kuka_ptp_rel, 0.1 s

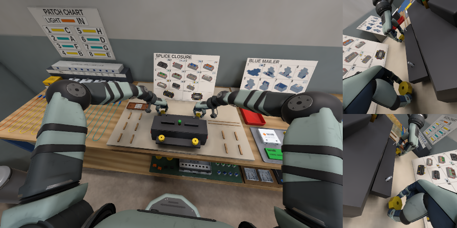R joints 117 17 26 76 -3 -27 -65, 607 -110 49, 0 -1 -100, 51 86 -1, 16, tips 11 19 104, 12 59 105, 5 38 53, -8 36 47. L joints 115 21 32 76 3 -28 -71, 609 114 50, 1 0 -100, -50 87 0, 16, tips 12 -20 104, 12 -60 106, 5 -37 53, -9 -36 47. Torso joints 675. Base. Head 6 49. Camera 134 8 585, 65 7 -75, 10 -99 0

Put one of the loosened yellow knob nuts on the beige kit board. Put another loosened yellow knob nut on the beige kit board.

R: GRIP(23.8)
R: SET_thumb({thumb_x 0.5, thumb_y -3.4, thumb_z 0.0})
R: SET_index({index_x 0.0, index_y 3.8, index_z 0.0})
R: SET_middle({middle_x 0.0, middle_y -0.5, middle_z 2.0})
R: SET_ring({ring_x 0.0, ring_y -0.5, ring_z 2.0})
L: GRIP(23.4)
L: SET_thumb({thumb_x 0.0, thumb_y 3.8, thumb_z 0.0})
L: SET_index({index_x 0.0, index_y -4.0, index_z 0.0})
L: SET_middle({middle_x 0.0, middle_y 0.0, middle_z 1.3})
L: SET_ring({ring_x 0.0, ring_y 0.5, ring_z 2.0})
